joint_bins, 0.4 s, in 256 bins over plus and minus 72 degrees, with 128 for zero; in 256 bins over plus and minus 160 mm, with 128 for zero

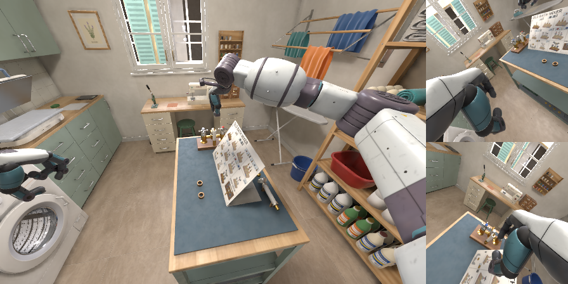R joints 100 42 -81 94 63 -77 53, 796 -151 390, 0 0 -100, 100 2 0, 18, tips 24 31 134, 26 86 135, 9 54 93. L joints 100 96 -85 130 83 -60 19, 483 422 343, -1 0 -100, -95 30 1, 17, tips 24 -32 133, 25 -85 135, 8 -54 93. Torso joints 561. Base. Camera 124 -15 707, 79 -15 -59, -18 -98 0

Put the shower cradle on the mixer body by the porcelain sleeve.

123 143 129 129 138 143 100 39 128 128 128 128 128 128 128 128 128 128 128 128 128 128 128 128 37 128 128 128 128 128 128 128 128 128 127 128 128 128
